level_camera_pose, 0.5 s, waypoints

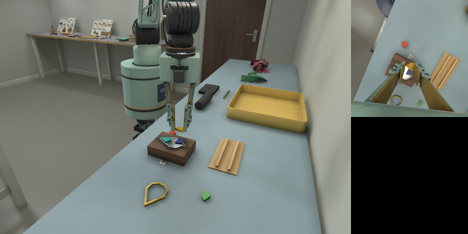R 19 363 655, 1 100 0, 99 -1 -10, 30. Camera 462, 1 46 89, 100 -2 0
R505591414501600500599499490030

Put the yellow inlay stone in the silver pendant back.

R500594409500600499590500457029
